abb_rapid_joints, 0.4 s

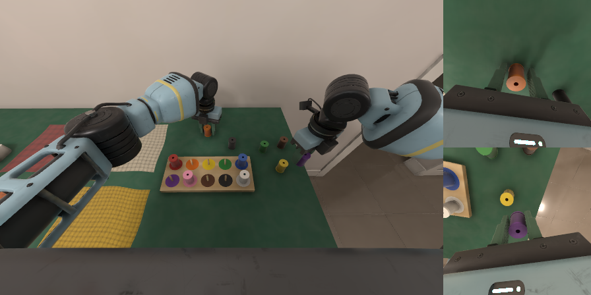R joints 106 53 -76 117 85 -97 39, 455 -243 103, 1 0 -100, 41 -91 0, 30. L joints 109 1 -86 40 81 -85 24, 652 59 18, -1 0 -100, -25 -97 0, 41. Torso joints 384. Base. Head 0 52. Camera 198 0 480, 62 0 -79, 0 -100 0
T_ROB_R: MoveAbsJ [106.2,53.1,-75.6,117.2,84.9,-97.0,38.7], vmax, fine, tool0;
T_ROB_R: g_MoveTo 30.4;
T_ROB_L: MoveAbsJ [108.7,0.8,-86.5,39.6,81.1,-84.9,24.1], vmax, fine, tool0;
T_ROB_L: g_MoveTo 41.3;
Set_torso [384.2];
Set_base [0.0,0.0,0.0];
Set_head [0.0,51.9];

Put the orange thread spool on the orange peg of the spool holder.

T_ROB_R: g_MoveTo 27.6;
T_ROB_L: g_MoveTo 35.3;
Set_base [-0.2,0.0,0.0];
